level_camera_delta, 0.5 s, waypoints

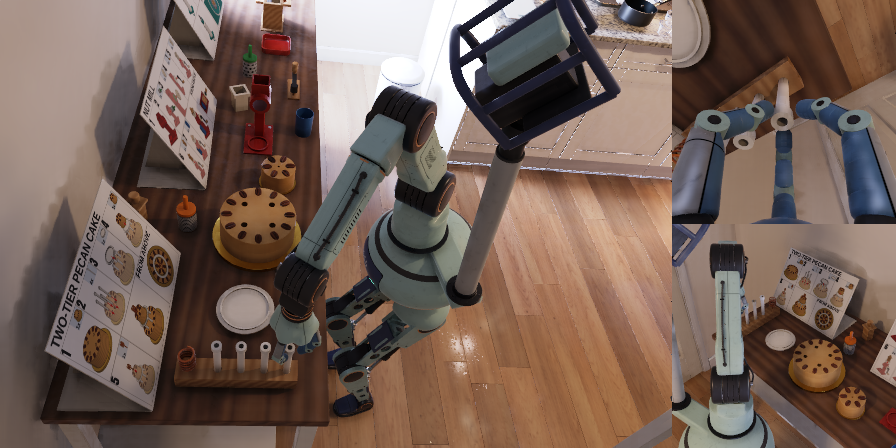R 47 1034 552, 0 100 1, 48 1 -88, 26, tips 0 -20 147, 19 11 147, -19 11 147. Base. Camera 1181, 10 75 65, 99 -14 0

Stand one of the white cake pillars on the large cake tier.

R500504500500500500477t500509498i490494497m510494497
